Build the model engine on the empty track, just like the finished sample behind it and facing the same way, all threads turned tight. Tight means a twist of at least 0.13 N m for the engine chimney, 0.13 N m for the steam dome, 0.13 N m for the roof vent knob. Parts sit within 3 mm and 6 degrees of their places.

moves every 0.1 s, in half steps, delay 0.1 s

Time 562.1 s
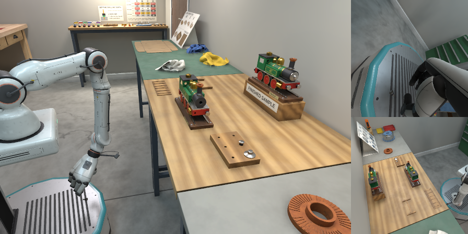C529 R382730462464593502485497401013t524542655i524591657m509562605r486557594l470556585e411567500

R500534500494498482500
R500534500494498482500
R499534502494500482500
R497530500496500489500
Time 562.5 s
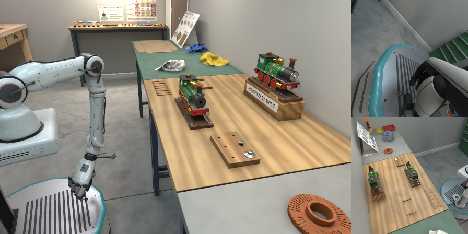C529 R383738463478597497486494401013t524542655i524591657m509562605r486557594l470556585e404574507

R498524499499500494500
R501520498
R500516500
R500510500
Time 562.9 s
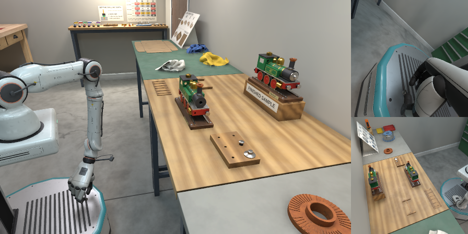C529 R383744463484599495486493401013t524542655i524591657m509562605r486557594l470556585e400581509

hold
hold
hold
hold
R498504499
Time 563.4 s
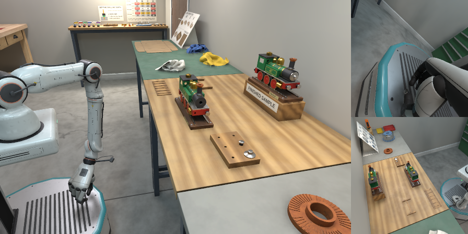C529 R383746463484599495486493401013t524542655i524591657m509562605r486557594l470556585e400582509

R497508500
R499510502
R500508500
R501506498
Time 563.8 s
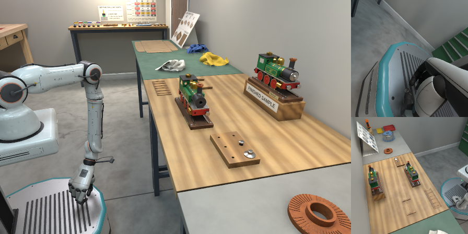C529 R383748463484599495486493401013t524542655i524591657m509562605r486557594l470556585e400584509

R501504498
R500502500
hold
hold
hold
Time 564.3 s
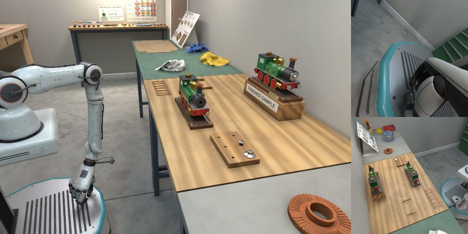C529 R383748463484599495486493401013t524542655i524591657m509562605r486557594l470556585e400585509

hold
Rt500505500i500495500
Ri501495500
Rt500504500i501495500
Rt500502500i501495500
Rt500502500i500495500
